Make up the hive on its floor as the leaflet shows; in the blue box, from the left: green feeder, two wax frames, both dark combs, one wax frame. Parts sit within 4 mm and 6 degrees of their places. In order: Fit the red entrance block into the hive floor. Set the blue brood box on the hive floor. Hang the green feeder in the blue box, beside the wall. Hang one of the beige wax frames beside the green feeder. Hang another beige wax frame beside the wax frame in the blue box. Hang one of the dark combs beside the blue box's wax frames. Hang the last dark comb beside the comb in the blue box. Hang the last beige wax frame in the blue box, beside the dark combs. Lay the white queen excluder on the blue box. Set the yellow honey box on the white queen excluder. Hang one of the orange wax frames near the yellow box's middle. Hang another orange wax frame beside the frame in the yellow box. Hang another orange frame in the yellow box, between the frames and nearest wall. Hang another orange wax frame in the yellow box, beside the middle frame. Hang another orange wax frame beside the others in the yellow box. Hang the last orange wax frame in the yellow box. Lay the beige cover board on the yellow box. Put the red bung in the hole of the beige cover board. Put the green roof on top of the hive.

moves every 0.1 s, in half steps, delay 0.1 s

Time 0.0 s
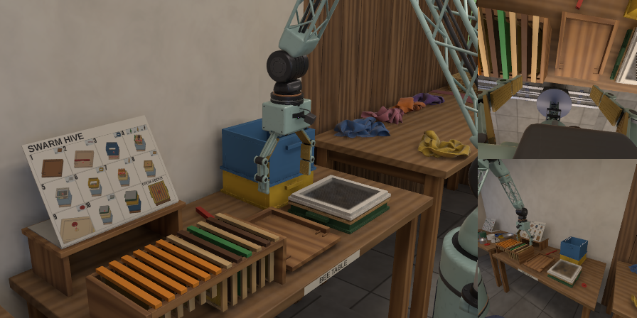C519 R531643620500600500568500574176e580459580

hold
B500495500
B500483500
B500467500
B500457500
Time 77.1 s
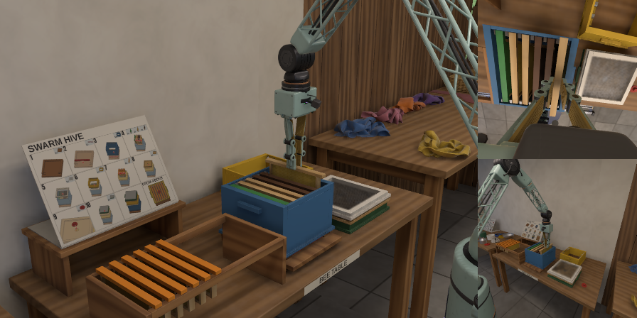C519 R543650679500600500567500574019e597481614

R500532500
R500524500
R501512498
hold
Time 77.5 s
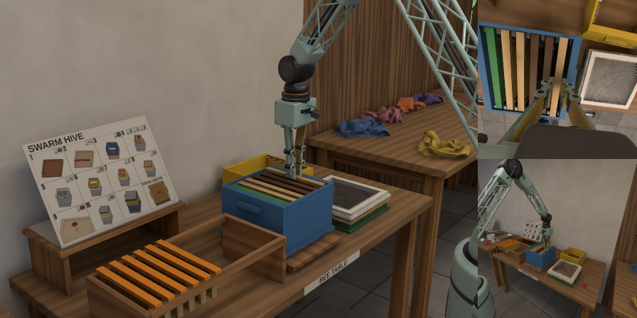C519 R543656679500600500567500574019e594485618

hold
R500500500
R500502500500502500510
R500502500500500500506
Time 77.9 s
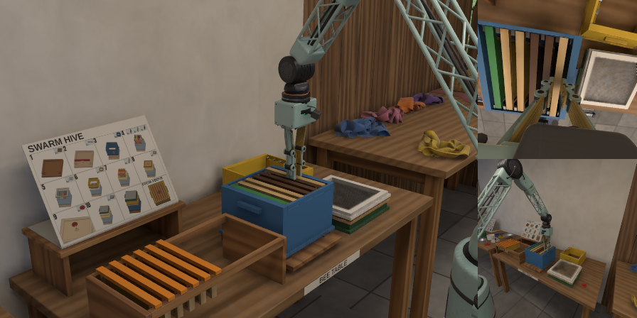C519 R543656679500600500567500574019e594485618

hold
hold
R500498500
R502488501500502500500
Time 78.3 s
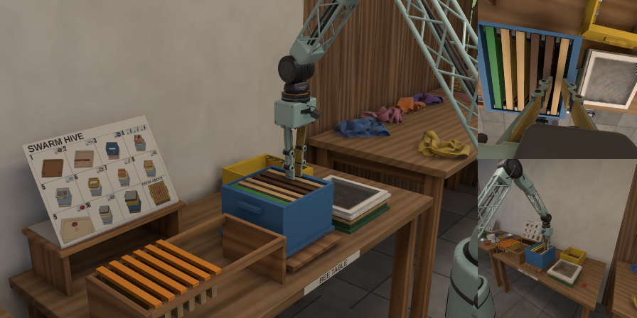C519 R543656679500600500567500574029e594485618

R507474504499504502500
R530472516498514504500
R557478530498526504500
R579488544498532504500
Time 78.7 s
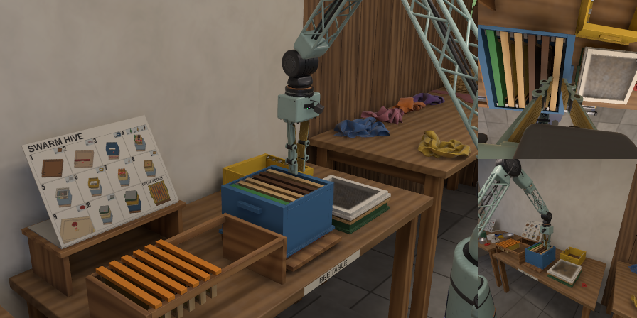C519 R546651681499600500572501569025e597482617

R589490549498530504540
R595496552498524504540
R597504551497516501540
R596514550498514499530
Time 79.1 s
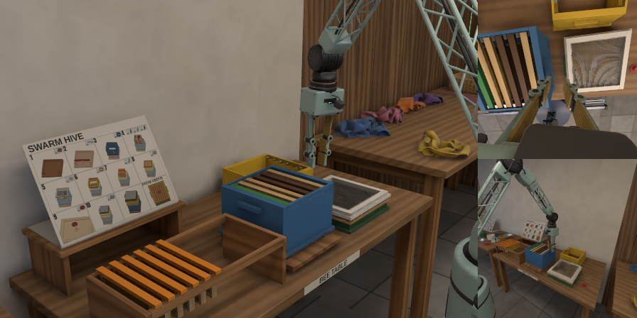C519 R565650691495600499584505554044e609480621

R594526549501514498500
R594534549501516498500
R592538548501518498500
R589542549501518498500
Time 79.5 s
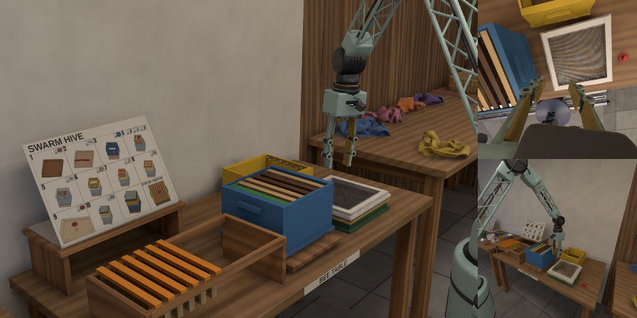C519 R584655701494600498589506544067e619482629

R589546546501520498500
R589548546500520500500
R587552546502520501500
R585552545503520499500
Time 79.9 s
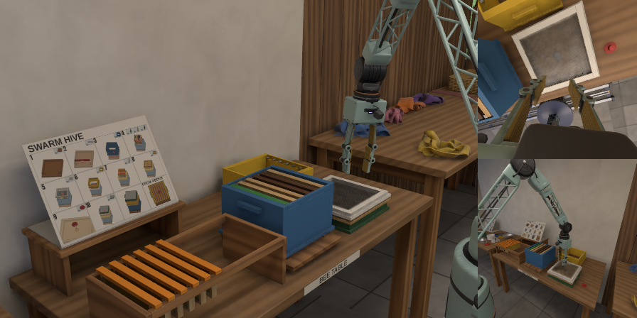C519 R603665711492600497595508531067e628488641

R583554544501522498500
R582554545500522500500
R580554542502522501500
R569546536503518499500
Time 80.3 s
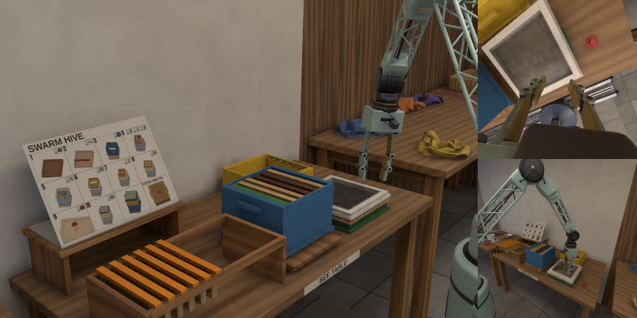C519 R618674719491600497598510518067e638495652

R555538529503516499500
R539528520501512498500
R525518513
R510508507504502497500
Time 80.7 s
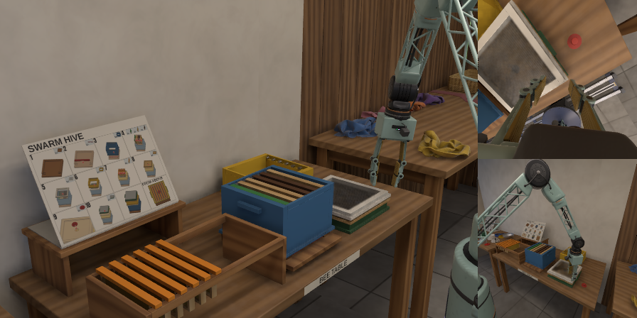C519 R630683725489599498599511506067e646502660

hold
hold
hold
R500512500
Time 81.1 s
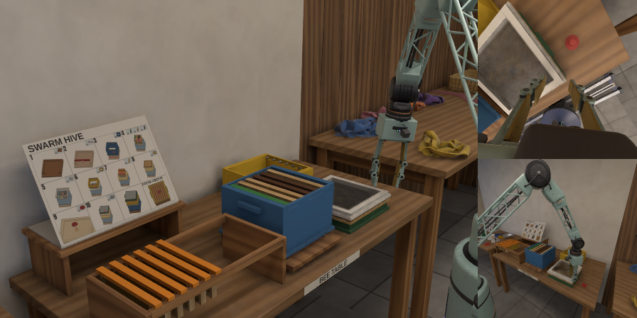C519 R631684726490599500599510505067e646502660

R498522499
R497534501
R500536500
R500530500500500500500
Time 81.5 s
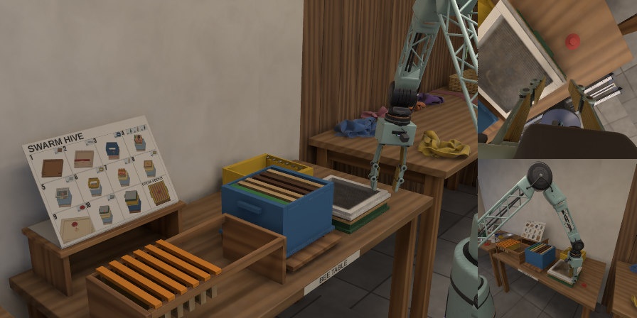C519 R631688726490600500599510505067e646505662

R500520500
hold
hold
hold
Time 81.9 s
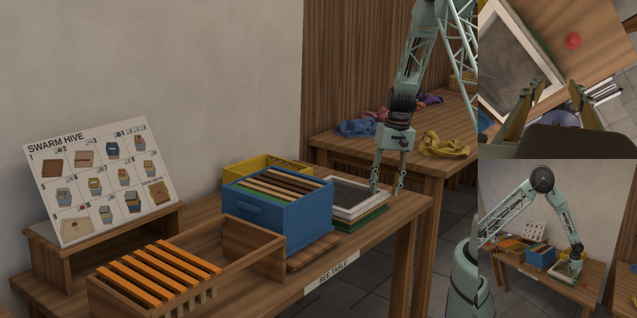C519 R631692726490600499599510505067e645508665

R500500500500500500466
hold
hold
hold
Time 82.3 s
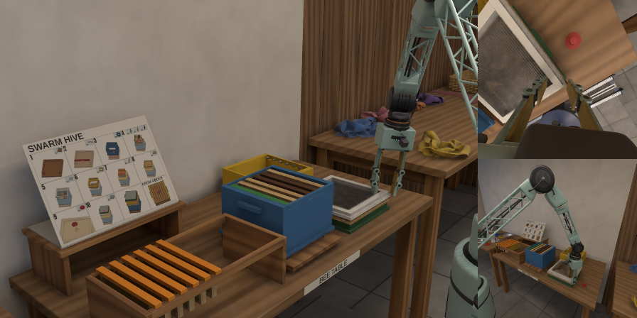C519 R631692726490600499599510505056e645508665

hold
hold
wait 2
R502484501500500504500
R503464499499500506500
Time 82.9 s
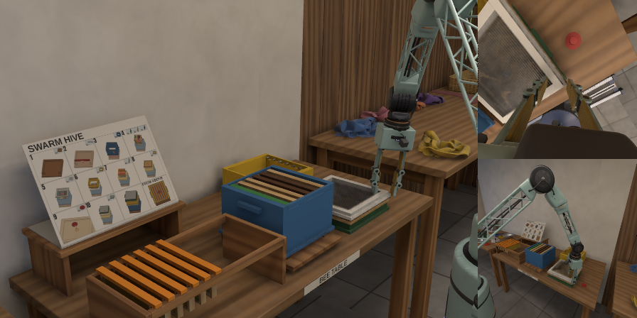C519 R631692726490600499599510505055e645508665

R501430498
R498404499499502506500
R492384494
R487382486
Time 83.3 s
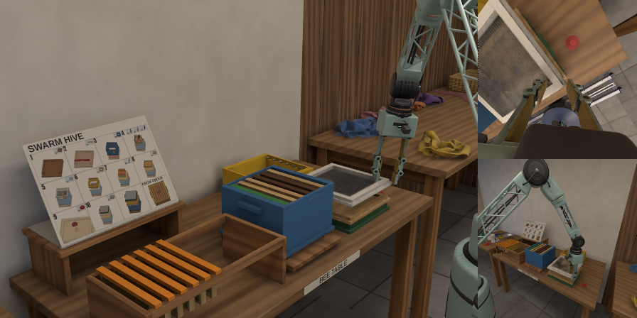C519 R631677726489599500599511505055e647500658

R475386475
R464394465499500502500
R448404452
R438418442
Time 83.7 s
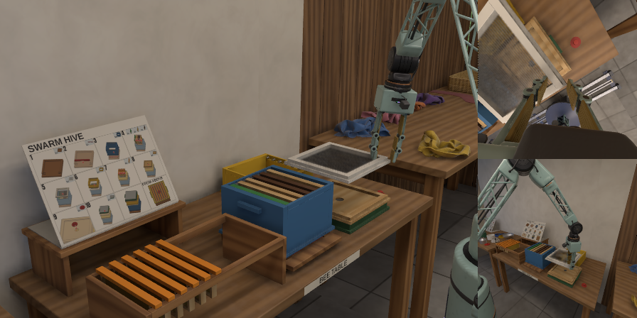C519 R627657722489599500599511505055e645486642

R428434431496500503500
R422450425
R417464421496498503500
R416476420
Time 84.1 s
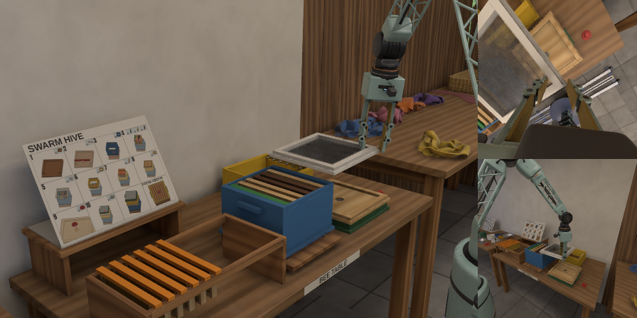C519 R611642706492600501600508504055e638476625

R415488417495498504500
R415496417495498504500
R412502418495498504500
R412506418495500504500
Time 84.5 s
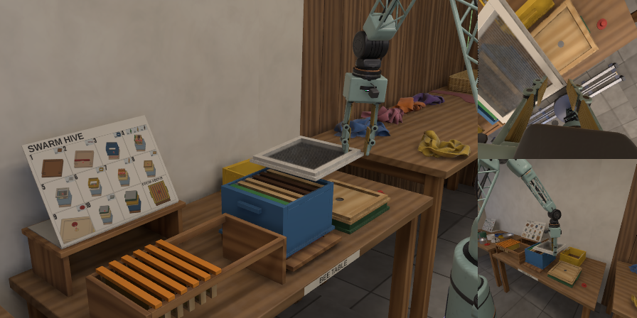C519 R593640690494600502600506505055e630471614

R415512417
R418520419495498506500
R427524428
R440526442495498506500
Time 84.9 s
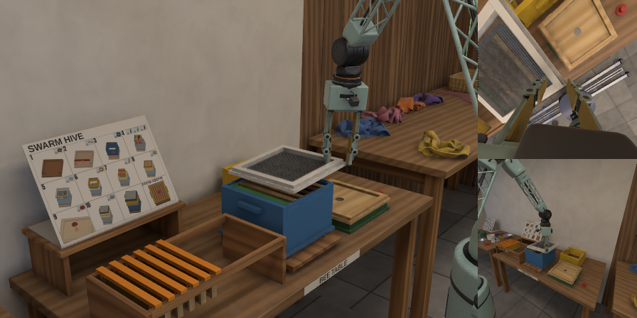C519 R576643673496600502600504505055e621469606

R460520461
R475514475
R488506489
hold
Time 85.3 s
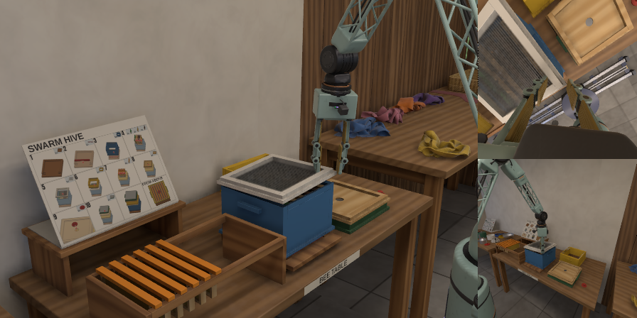C519 R568647666495600500600505505055e614471605

R500498500
R500498500499500506500
hold
hold
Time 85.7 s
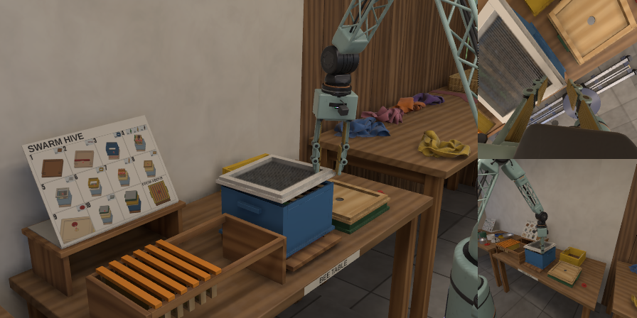C519 R568648666494600499600506505055e614471605

R498504499
R498512499501500503500
R498518499
R498516499
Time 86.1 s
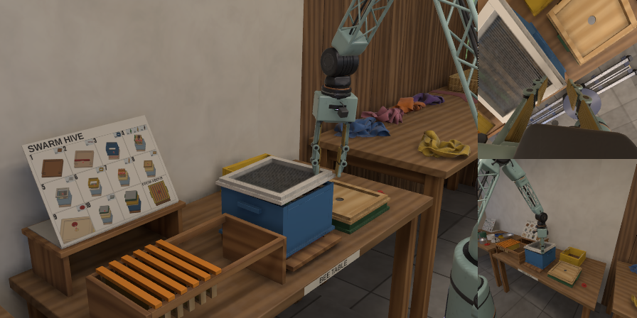C519 R568649666494600500600506505055e614471606

R503510499
R507504499
R512500499
R509500500
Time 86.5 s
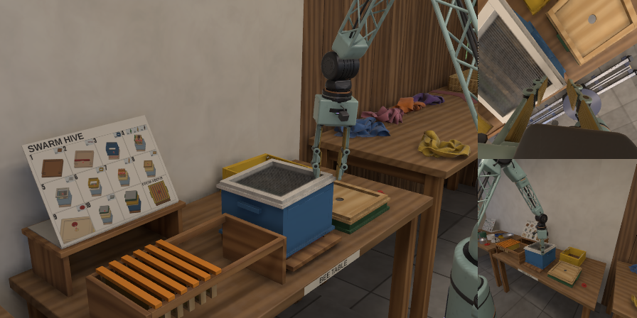C519 R569652666494600500600506505055e613472608

R506504501500500504500
R504510500499500506500
R500512500500500509500
R496508500
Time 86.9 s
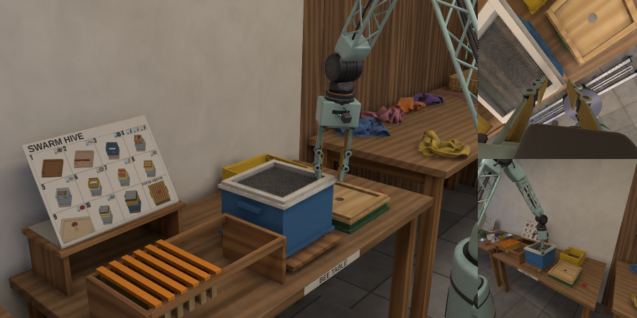C519 R570654666492600499600508505055e614473609

R494502499
R496500498
R498498499500500504500
hold
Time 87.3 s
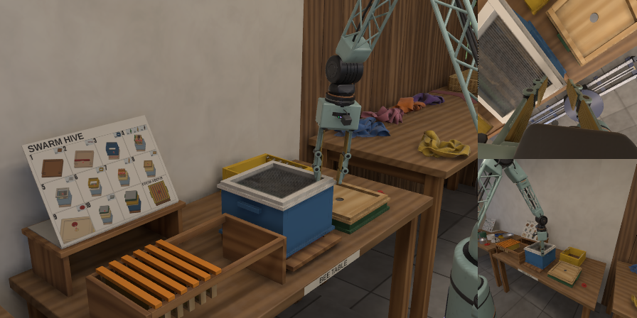C519 R569655666491600500599509505055e613473610

hold
R500498500
R500500500499500502511
hold
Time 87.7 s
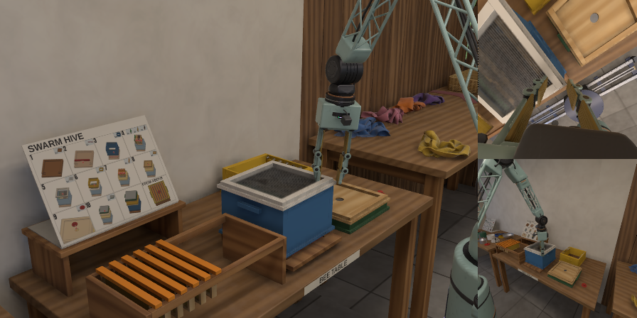C519 R569655666491600500599509505055e613473610

hold
hold
R500498500500500500500
R500486500501500494500
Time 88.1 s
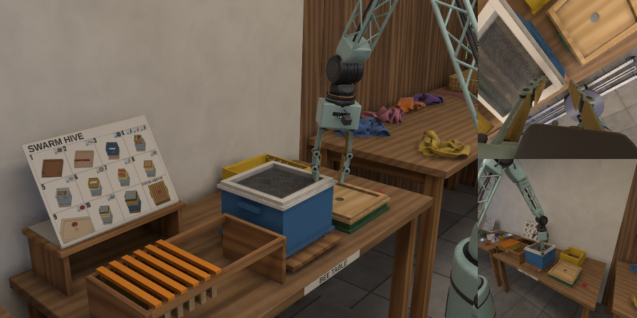C519 R569655666491600499599509505066e613473610

R496472503501500489500
R481462524500496487500
R463460548500492487500
R443466574500484491500
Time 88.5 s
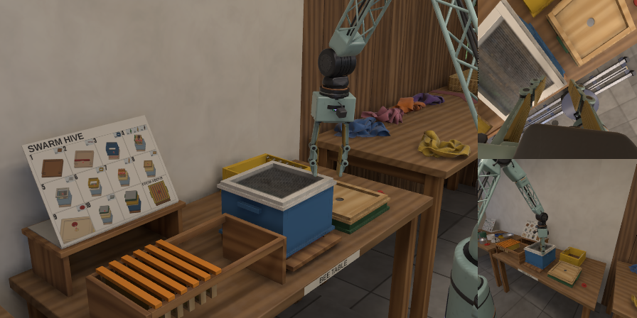C519 R567648669497600500600503507066e612472607

R433474585500476496468
R428480593500470500500
R426484594502466501500
R426488594502466501500
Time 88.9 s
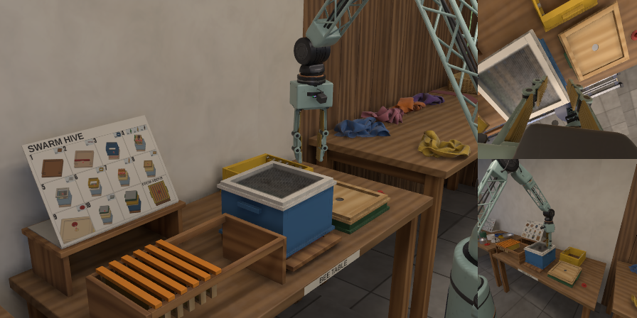C519 R554643686501600499597500524050e605478614

R424498593504468502500
R426512594503470504500
R428520591503472504500
R427534592504474502500
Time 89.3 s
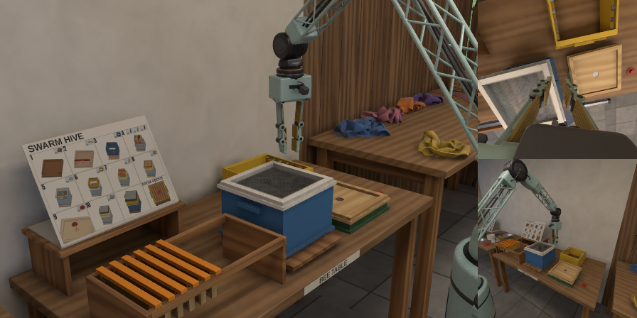C519 R539642705501600498589500546034e596489626

R429542587505478503500
R432552586504480505500
R434560583504482505500
R435568581504484505500
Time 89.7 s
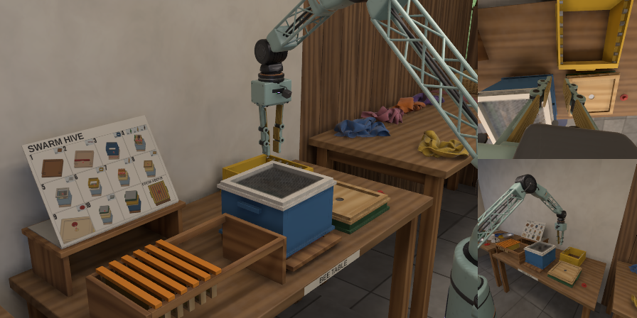C519 R525651723502600498581500559034e585505640

R437570577505486503500
R440576575505488503500
R443578570505490503500
R451572563504492505500
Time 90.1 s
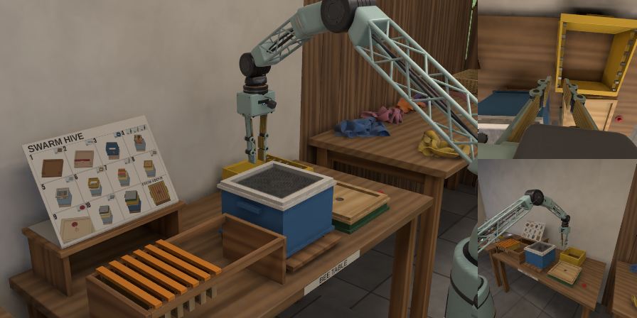C519 R512665738502600498575500566034e575527653

R460562551504494505500
R472546535
R483530520
R491514509
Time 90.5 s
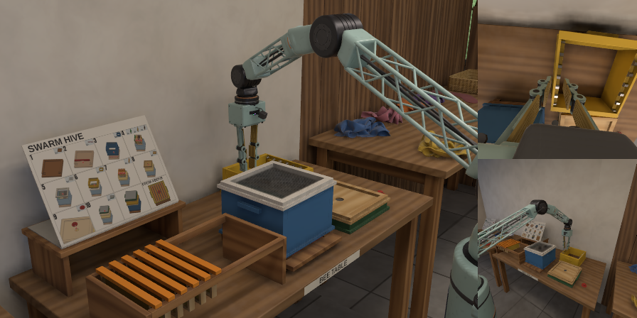C519 R505675747502600498572500569034e569545661

R495506504
hold
hold
R501520498502498501500
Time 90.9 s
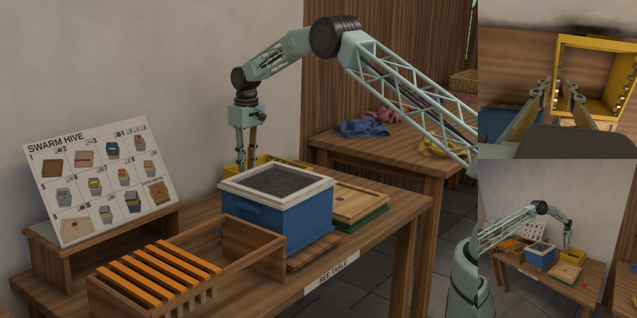C519 R504677748500600499572500569034e569546662

R500542496
R500576496500498500500
R498592499
R500596500
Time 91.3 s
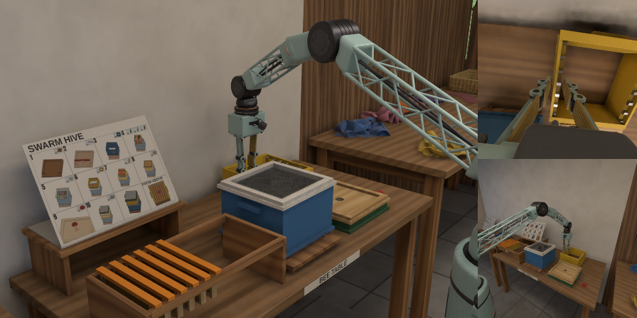C519 R504687748500600500572500570034e568549663

R500586500
R503558499
R500538500
R500516500
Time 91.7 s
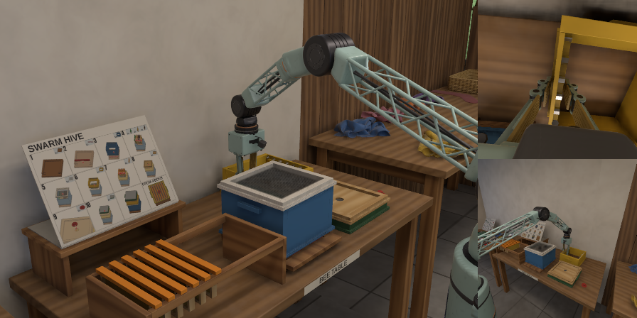C519 R504702748501600499572500570034e565559666

hold
hold
R500498500502500501466
hold
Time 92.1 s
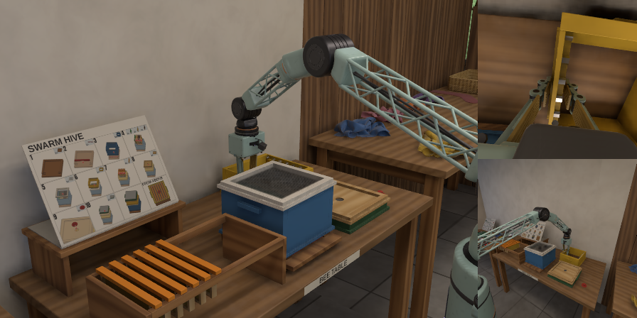C519 R504704748500600500572500570034e565560666

hold
hold
hold
hold
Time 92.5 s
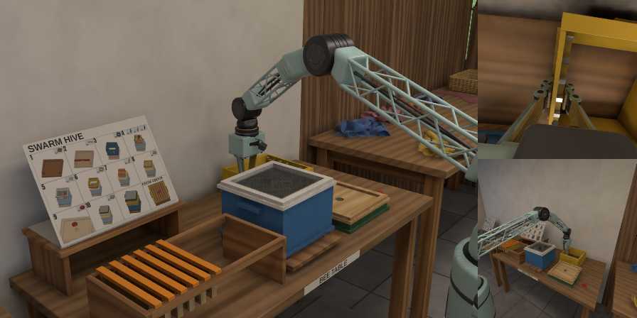C519 R504704748500600500571500570019e565559666

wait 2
R500494500503500495500
R500482500506500492500
R503448499506496492500
R509412500505492494500
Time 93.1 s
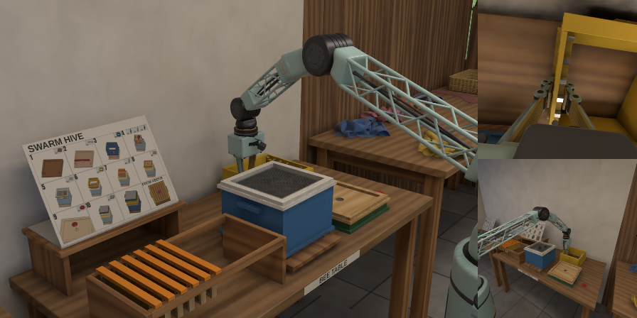C519 R504704747502600501571498570019e564559665

R515380492505484496500
R520376483503478495500
R526380473504472493500
R527386467502470492500
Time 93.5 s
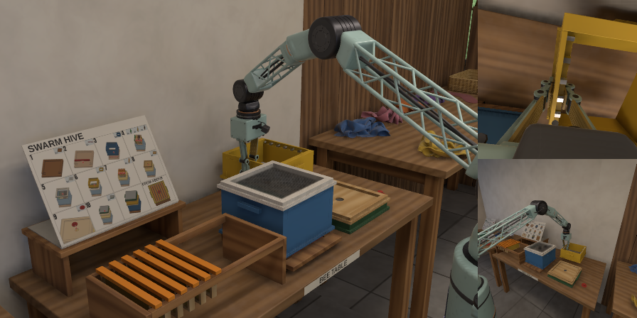C519 R507684746500600502563498578019e569543660

R530388455502468492500
R531392449501466494500
R534402439501466494500
R536410431502466492500
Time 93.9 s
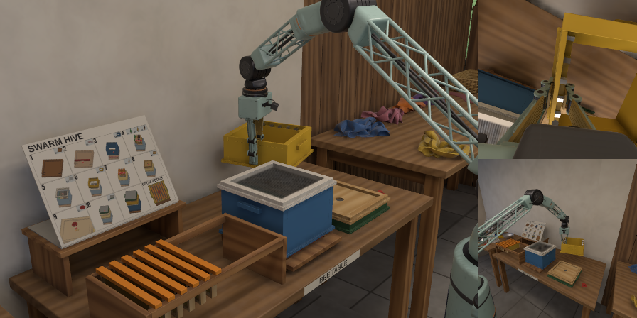C519 R513662737500600503541497591019e576524651

R536422422502464492500
R537432418501462494500
R538446411501464494500
R538454407501464494500
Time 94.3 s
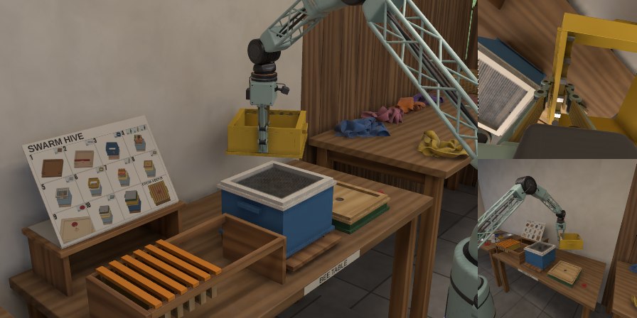C519 R519649724500600503518497598019e583505638

R538464398503464495500
R537472395502464496500
R537482391500466496500
R537488391500464496500
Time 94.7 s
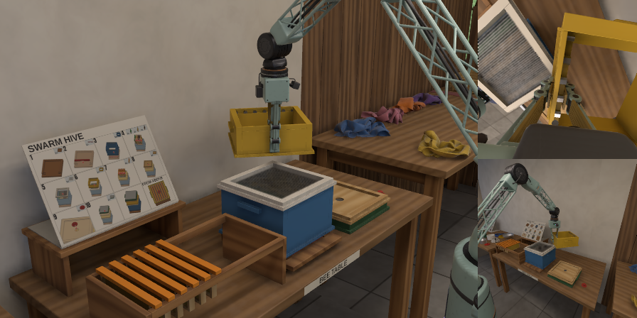C519 R528641702500600503486497599019e590490624

R536494388500464496500
R536494388501466498500
R536494388501466498500
R536494388501466498500
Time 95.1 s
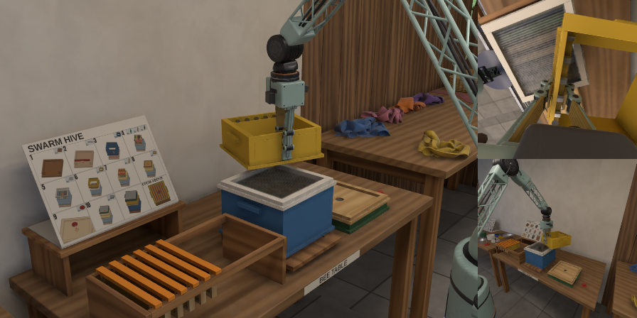C519 R535640682501600502462499593019e596480610

R535496390500466500500
R536498392500466500500
R532500404500470500500
R526500421500478500500
